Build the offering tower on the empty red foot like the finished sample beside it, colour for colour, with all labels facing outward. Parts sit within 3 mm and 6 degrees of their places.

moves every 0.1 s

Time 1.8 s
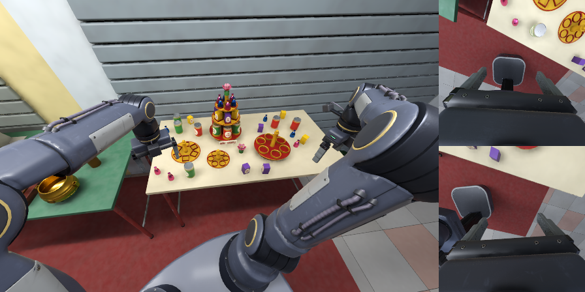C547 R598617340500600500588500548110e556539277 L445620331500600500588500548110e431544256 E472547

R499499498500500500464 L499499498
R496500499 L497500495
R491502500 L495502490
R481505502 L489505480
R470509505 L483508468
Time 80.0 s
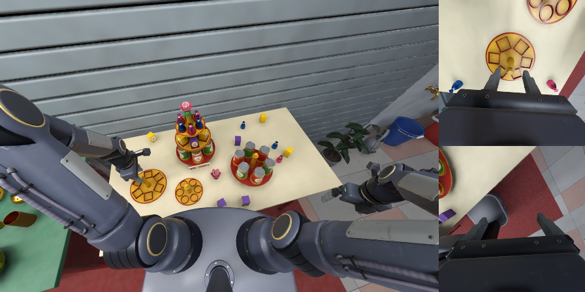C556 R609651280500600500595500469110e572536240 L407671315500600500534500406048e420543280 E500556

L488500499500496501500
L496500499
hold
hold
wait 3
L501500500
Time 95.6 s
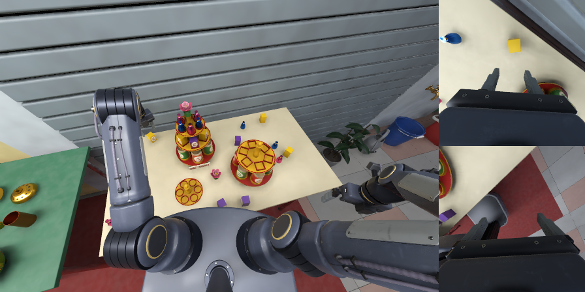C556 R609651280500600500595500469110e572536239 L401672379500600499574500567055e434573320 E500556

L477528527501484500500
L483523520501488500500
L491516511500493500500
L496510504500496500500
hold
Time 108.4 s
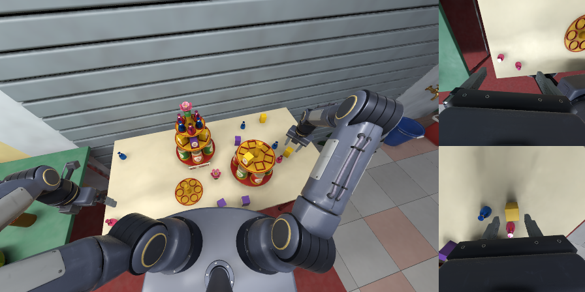C556 R597683364500600500573500432055e583568311 L389650277500600500600500507110e413547217 E500556

hold
hold
R500505499
R500513499
R500521499
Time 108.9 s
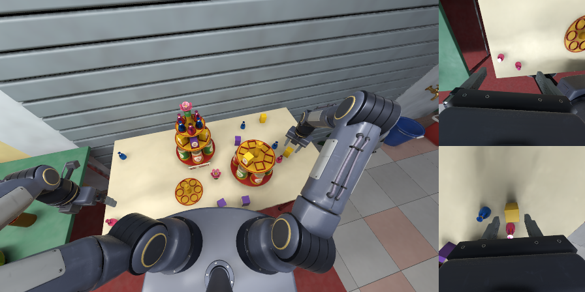C556 R597685364500600500573500432055e583570312 L389650277500600500600500508110e413547218 E500556

R501525499
R501523499
R501516499
R500507500
hold
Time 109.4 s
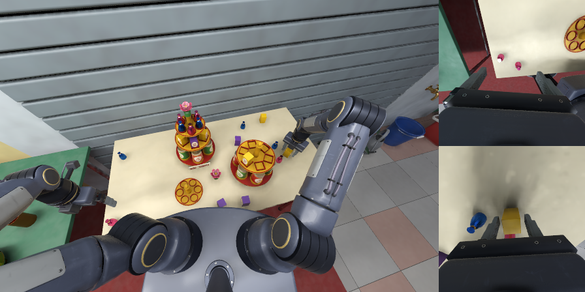C556 R597696364500600500573500432055e584577316 L389650277500600500600500508110e413547218 E500556

hold
R500499499500499500476
hold
R500499499500500500500
hold
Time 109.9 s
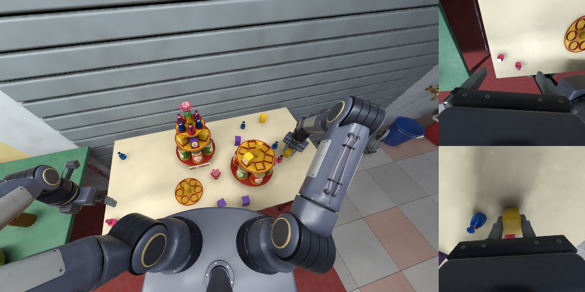C556 R597696364500600500574500432035e584577316 L389650277500600500600500508110e413547218 E500556

hold
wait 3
R500494499
R500486499
R500475499
R500470500
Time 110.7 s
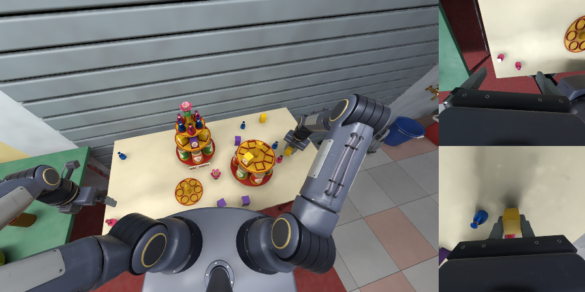C556 R597690364500600500574500432033e584573314 L389650277500600500600500508110e413547218 E500556

R500474500
R500481499
R500491499
R500497499
hold
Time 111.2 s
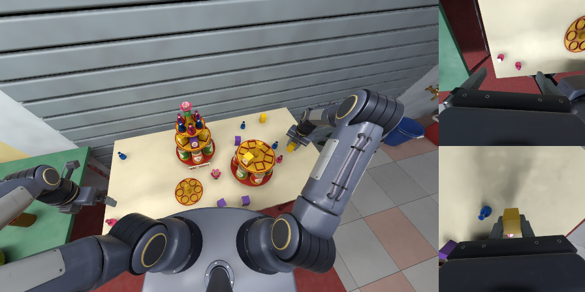C556 R597682364500600500574500432033e583568311 L389650277500600500600500508110e413547218 E500556

hold
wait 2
R499493498500499500500
R495486496500497500500
R487477491500495500500
R479470485501493500500
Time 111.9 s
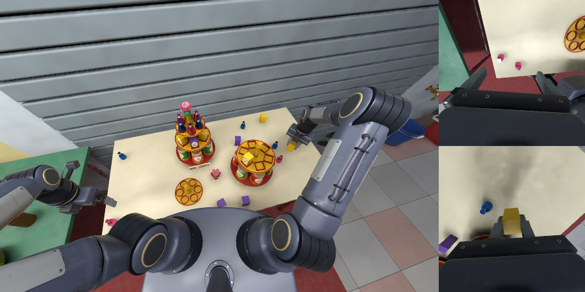C556 R594677362500600500576500435033e581563308 L389650277500600500600500508110e413547218 E500556

R471466479501492500500
R467464476500491500500
R466463475499490500500
R465462474499490500500
R463465473500490500500
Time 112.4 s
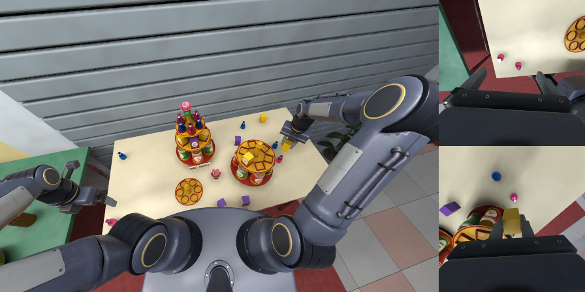C556 R577658350500600500586500449033e575547291 L389650277500600500600500508110e413547218 E500556

R462470473500490500500
R461480473499490501500
R462490475499491501500
R471503481500494500500
R482512488500496500500
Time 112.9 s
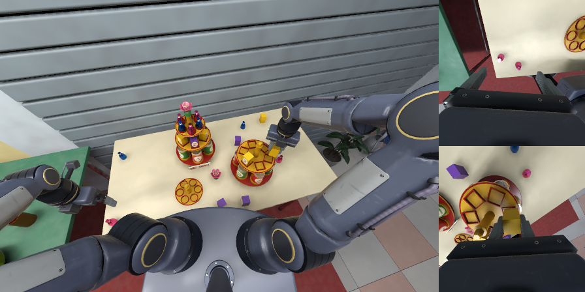C556 R558650337500600501593500464033e572540279 L389650278500600500600500508110e413547218 E500556

R493516494
R498516498
R500513499
R501510499
R501506499
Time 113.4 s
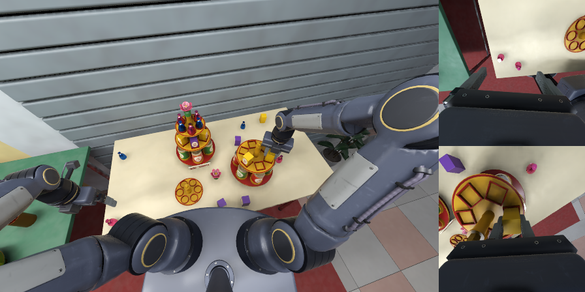C556 R556657335500600500594500466033e571542284 L389650277500600500600500508110e413547218 E500556

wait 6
R501500500
hold
hold
hold
R500499499500500500509
hold
hold
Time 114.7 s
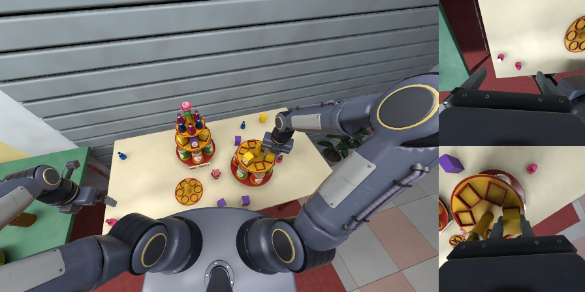C556 R556658336500600500594500466033e571542284 L389650277500600500600500508110e413547218 E500556

hold
hold
hold
R501497499
R501491499
R500482499
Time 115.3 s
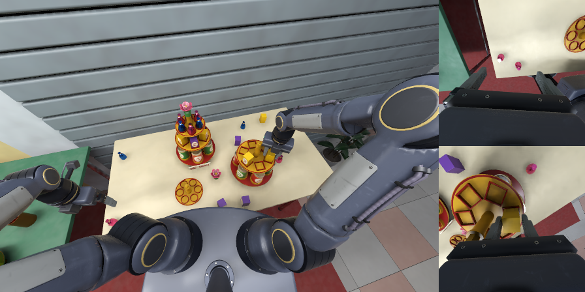C556 R556657336500600500594500466042e571542283 L389650277500600500600500508110e413547218 E500556

R500471499
R501468500500497500500
R503473502500494500500
R505479508500489500500
R507483515500485500500
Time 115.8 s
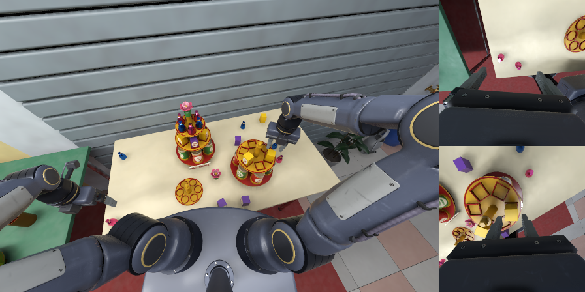C556 R557644337500600500596500472042e573539275 L389650278500600500600500508110e413547218 E500556

R507488522500482500512
R505495526500482500500
R501500527500482500500
R496504526500482500500
R492507525500481500500
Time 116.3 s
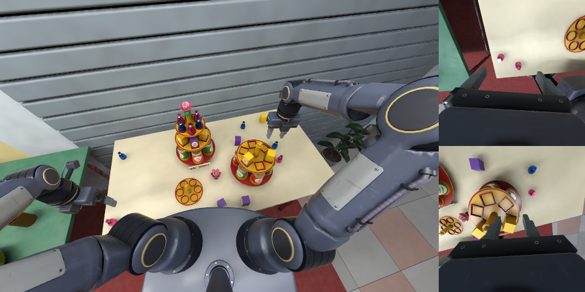C556 R558640351500600500600500508054e572543285 L389650277500600500600500508110e413547218 E500556

R489509524500481500500
R488511522501482500500
R486512520501482500500
R485514519500481500500
R485515517500482500500
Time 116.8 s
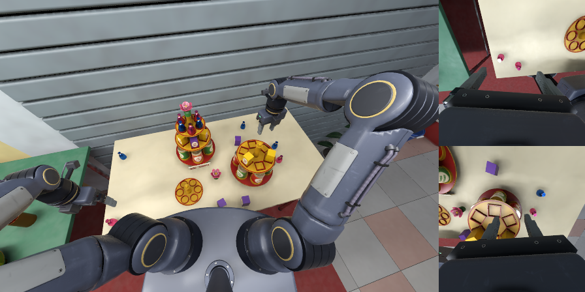C556 R551647363500600499591500542054e569549298 L389650277500600500600500508110e413547218 E500556

R485516516501482500500
R485516516501481500500
R485517515500481500500
R484518514500481500500
R484519513501481500500
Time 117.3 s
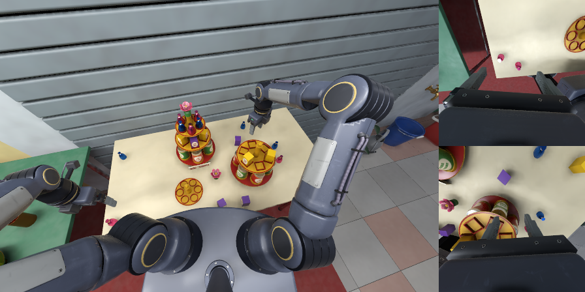C556 R542656372500600499570500571054e566558309 L389650277500600500600500508110e413547218 E500556

R484519512501482501500
R485519511501482500500
R485520510500482500500
R485520510500482500500
R486521510500482500500
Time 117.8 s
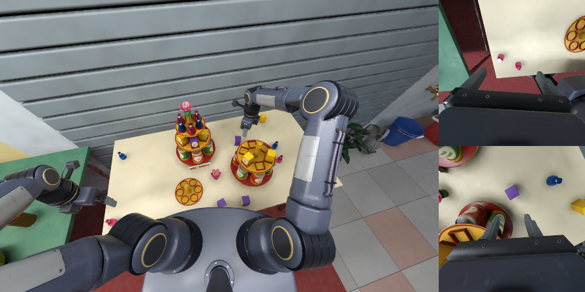C556 R533667378500600499542500591054e562568318 L389651277500600500600500508110e413547218 E500556

R486522509501481500500e497522515
R487523508501481501500e497523515
R489521507500483501500e495521513
R491519506500485500500 L500499499
R493517504501488500500
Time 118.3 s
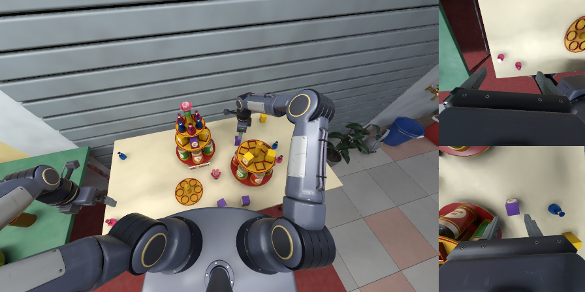C556 R527678382500600499513501599054e559579325 L389650277500600500600500508110e413547217 E500556

R497512501501492500500
R499506500500496500500
hold
hold
R501499499
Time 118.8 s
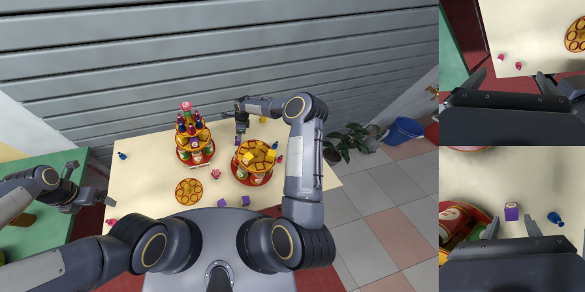C556 R525683383500600500502500600054e559582327 L389650277500600500600500508110e413547217 E500556

hold
hold
R501506499
R501513499501501500500
R501521499501502500500
R501525499500503501500
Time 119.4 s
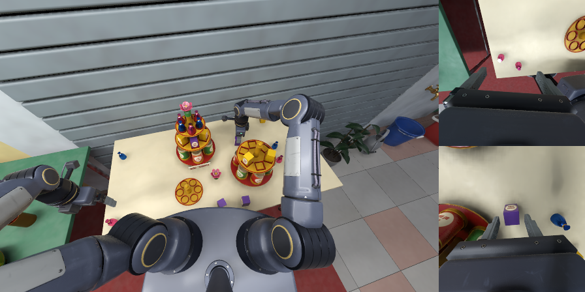C556 R525690383500600500504500600054e558584328 L389650277500600500600500508110e413547218 E500556

R501523499
R501517499500501500500
R500508499501501500500
hold
hold
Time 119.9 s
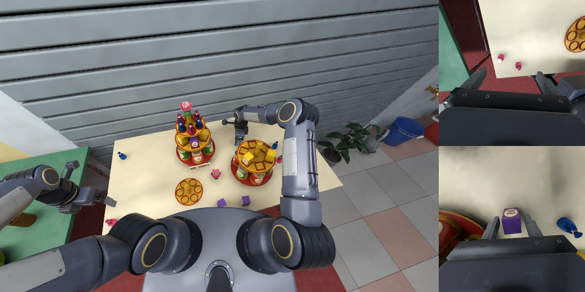C556 R525696383500600501506500600054e557589330 L389650277500600500600500508110e413547217 E500556

R501499499500500500477
hold
hold
hold
hold
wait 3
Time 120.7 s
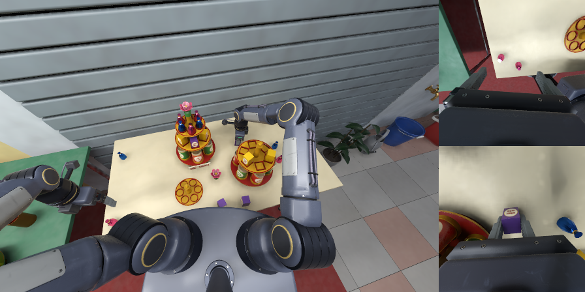C556 R526696383500600500506500600034e557589330 L389650277500600500600500508110e413547217 E500556

hold
hold
R501493499
R501486499
R500476499
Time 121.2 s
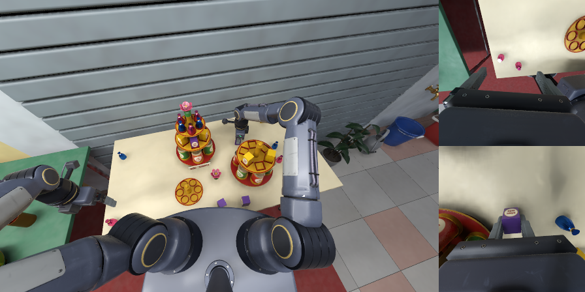C556 R526693383500600500506500600033e558587329 L389650277500600500600500508110e413547217 E500556

R500470499
R500472499
R500482499
R501490499
hold
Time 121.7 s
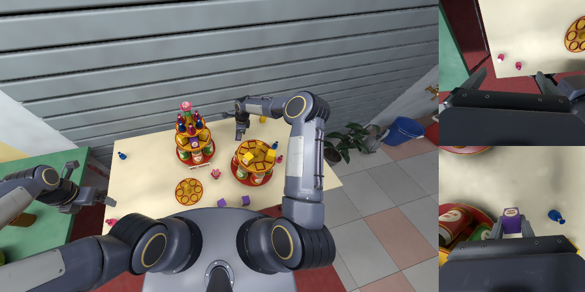C556 R526682383500600500506500600033e559580326 L389650277500600500600500508110e413547218 E500556

hold
hold
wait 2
B500495504
B499486511
R502500499500500500500 B499475519
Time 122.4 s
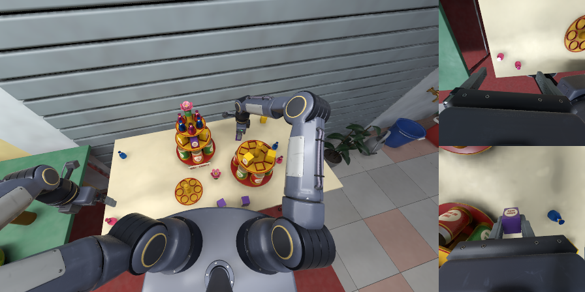C556 R526682383500600500506500600033e560580326 L389651277500600500600500508110e414547217 E500556

R503499499 B499466526
B499457533
B498450539
B499443545
B499437549
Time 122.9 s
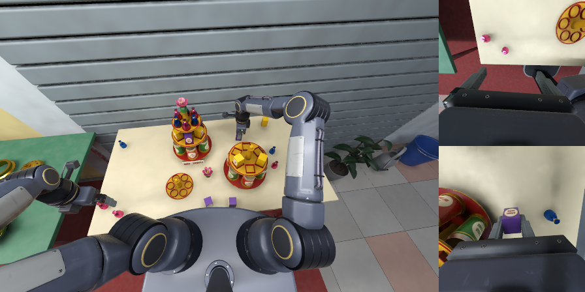C556 R526682383500600500506500600033e560580326 L390651277500600500600500508110e414547218 E500556

B499435551
B499431554
B499431554
B499433552
B499435551
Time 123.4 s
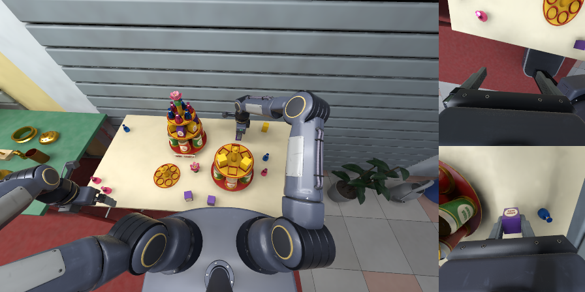C556 R525682383500600500506500600033e558581326 L389650277500600500600500508110e413547218 E500556

B499439548
B499445543
B499452537
B499460531
B499469524
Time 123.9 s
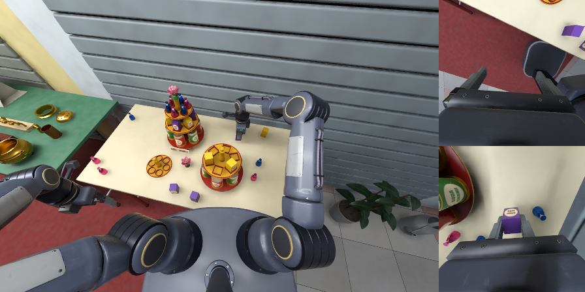C556 R525682383500600500506500600033e558581326 L389650277500600500600500508110e413547218 E500556

R499499499 B499479517
B499489509
hold
hold
hold
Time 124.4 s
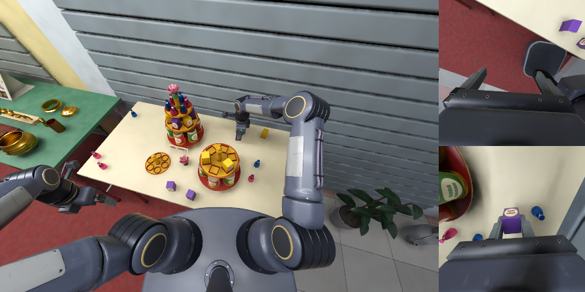C556 R526682383500600500506500600033e559580326 L389650277500600500600500508110e413547218 E500556

hold
hold
R500494498500501500500
R498488496500503500500
R492479491500507500500
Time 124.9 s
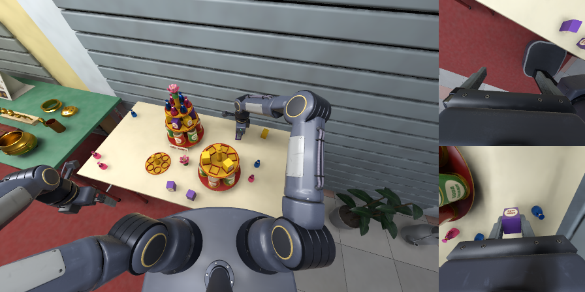C556 R525680382500600500508500600033e559579325 L389650277500600500600500508110e413547217 E500556

R486472486500512500500
R480466480500515500500
R475465475500517500500
R473464473500518500500
R474465473500517500500
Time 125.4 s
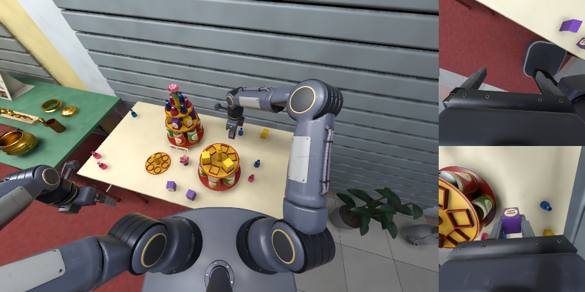C556 R514663372500600501536499593033e553564317 L389650277500600500600500508110e413547218 E500556

R472466472500517500500
R471470471499518500500
R469476468499518500500
R469483465500517500500
R470492465500516500500
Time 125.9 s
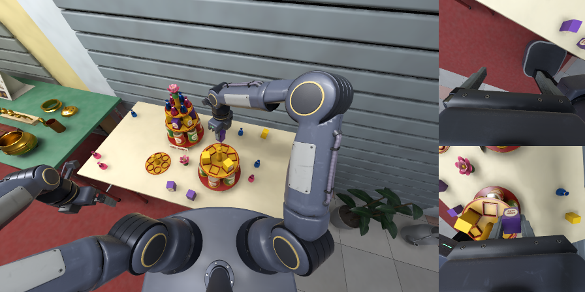C556 R498649355501600500564499577033e546553306 L389650277500600500600500508110e413547218 E500556

R473500469500515501500
R482509478500512501500
R491514488500508500500
R497515495
R500515498
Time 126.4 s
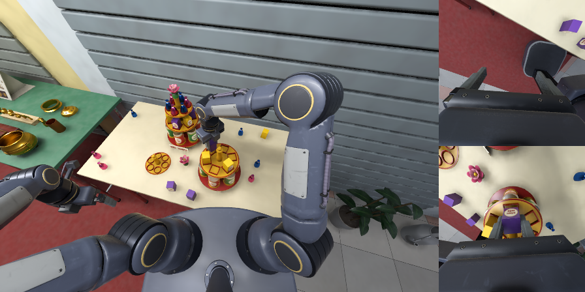C556 R489654346501600500577499564033e539552303 L389650277500600500600500508110e413547218 E500556

R501513499500500501500
R502510499
R502505499
hold
R501499499
hold
R501499499500500500509
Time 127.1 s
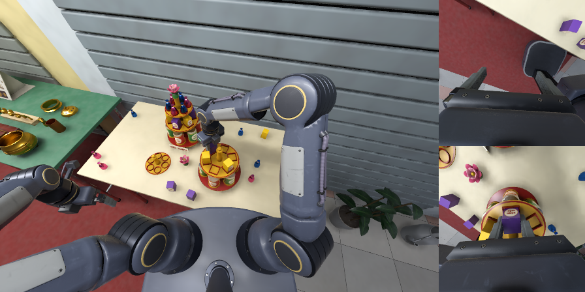C556 R489658346500600500577500564033e538553305 L389650277500600500600500508110e413547218 E500556

hold
hold
hold
R501498499
R501493499
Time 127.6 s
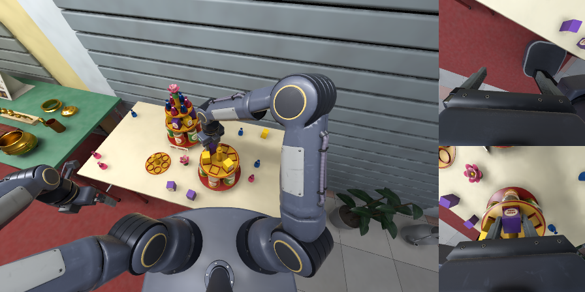C556 R489658346500600500577500564042e538553305 L389650277500600500600500508110e413547218 E500556

R501486499
R501476499
R503471500
R512475505
R523483513500498500512
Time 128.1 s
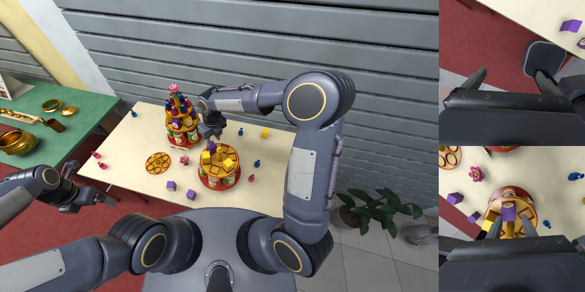C556 R491647347500600500577500564042e542549301 L389650277500600500600500508110e414547218 E500556

R535493521500496500500
R543501526499494500500
R548508528500493500500
R548514528500493500500
R545517527500493500500
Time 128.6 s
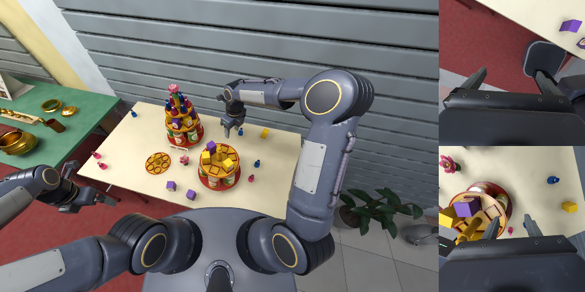C556 R515649362500600499569501573054e553552305 L389650277500600500600500508110e413547218 E500556

R545519528501493499500
R544521527501493499500
R544523526500493500500
R544524526500493500500
R543525526501493500500
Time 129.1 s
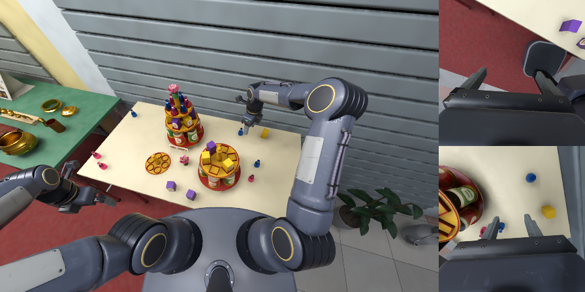C556 R538662378500600499558500581054e563563314 L389650277500600500600500508110e413547218 E500556

R541525526501494500500
R541526526500494500500
R541527525500493500500
R541527524501493500500
R539526523501495500500
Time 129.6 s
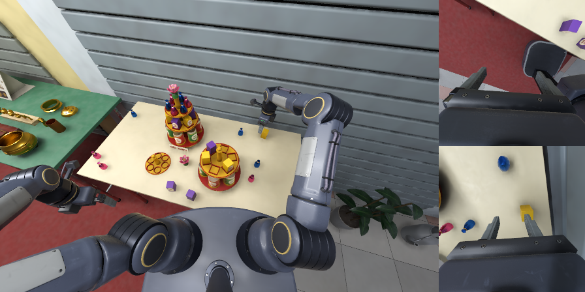C556 R560677392500600499548501588054e571579323 L389650277500600500600500508110e413547217 E500556

R532521519
R523515514
R514509508
R507504503
hold
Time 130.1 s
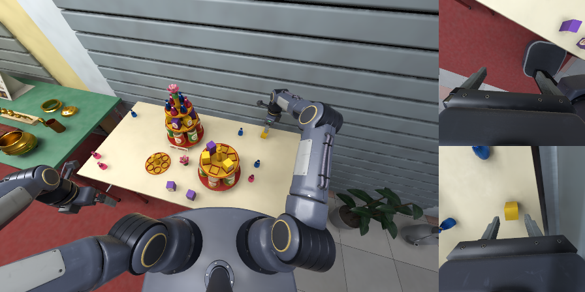C556 R569683398500600500547500588054e574591327 L389650277500600500600500508110e413547217 E500556

hold
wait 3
R499499499
hold
hold
hold
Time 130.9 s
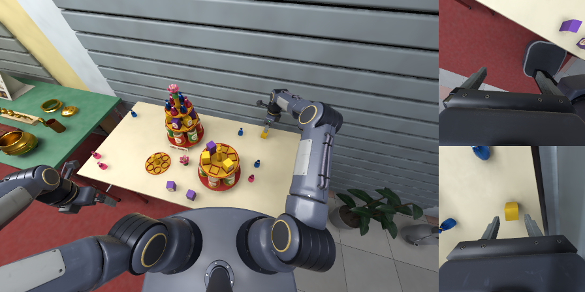C556 R569683398500600500547500588054e574591327 L389650277500600500600500508110e413547217 E500556

R500506499
R500513499
R500522499
R500525500
R500523499
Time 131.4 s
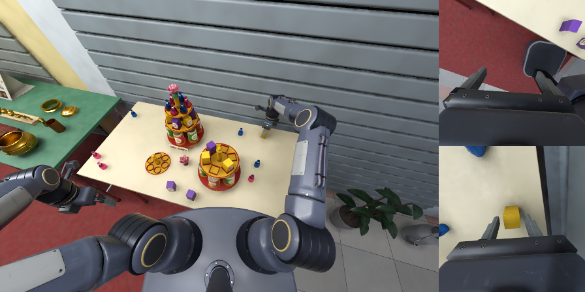C556 R568693398500600500547500588054e573596329 L389650277500600500600500508110e413547217 E500556

R501516499
R501507499
R500502499
hold
R500500499500500500476
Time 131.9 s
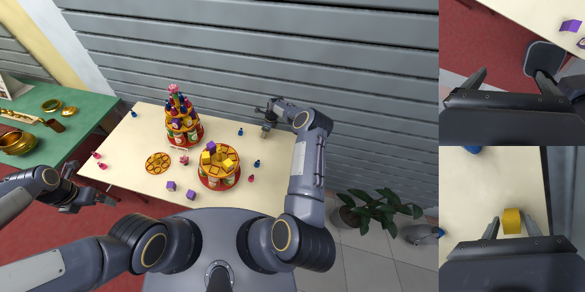C556 R568696398500600500547500588054e573599329 L389650277500600500600500508110e413547217 E500556

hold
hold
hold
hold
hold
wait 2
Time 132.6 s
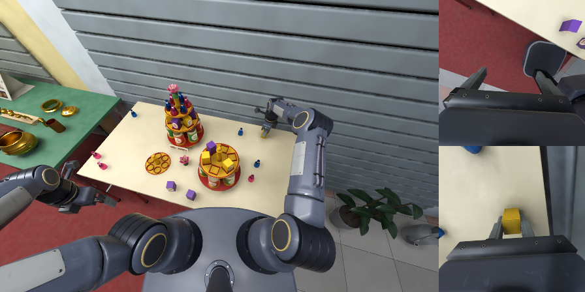C556 R568696398500600500547500588033e573599329 L389650277500600500600500508110e413547217 E500556

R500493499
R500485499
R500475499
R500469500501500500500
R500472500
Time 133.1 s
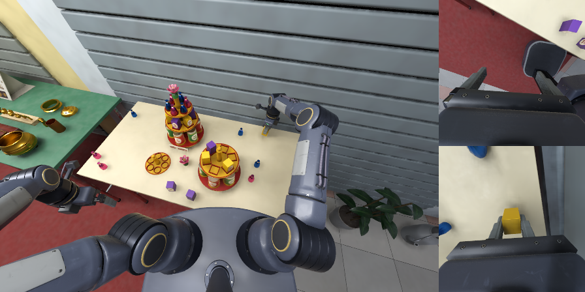C556 R568687398500600500547500588034e573593328 L389650277500600500600500508110e413547217 E500556

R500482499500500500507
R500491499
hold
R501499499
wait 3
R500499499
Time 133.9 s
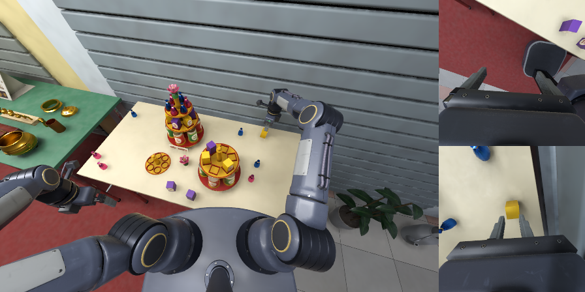C556 R568682398500600500547500588031e573590327 L389650277500600500600500508110e413547217 E500556

hold
hold
hold
R500499499500500500523
hold
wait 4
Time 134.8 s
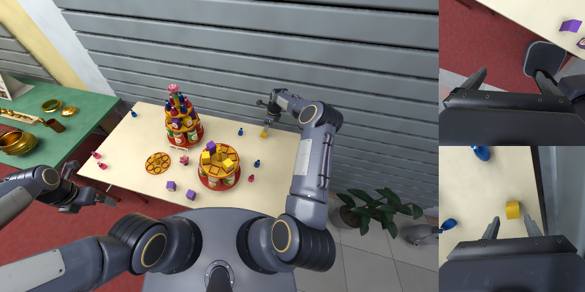C556 R568682398500600500547500588054e573590327 L389650277500600500600500508110e413547217 E500556

R501500499
R501503499
R500507500
R500514501500499500500
R499519501
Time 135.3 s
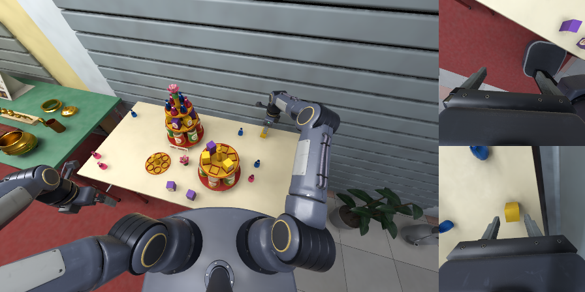C556 R568687398500600500547500589054e573592328 L389650277500600500600500508110e413547217 E500556

R499522501500499500500
R499521501500499500500
R500517500500499500500
R500510500
R500505500
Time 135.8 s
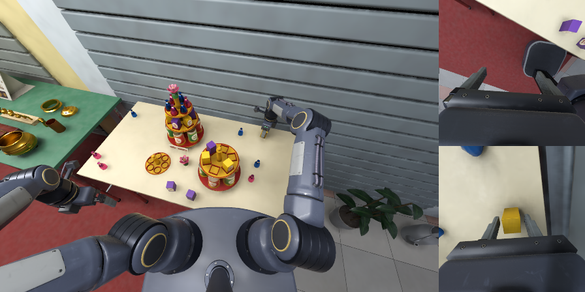C556 R568696399500600500545500589054e572600330 L389650277500600500600500508110e413547217 E500556

hold
hold
R500499499500500500477
hold
hold
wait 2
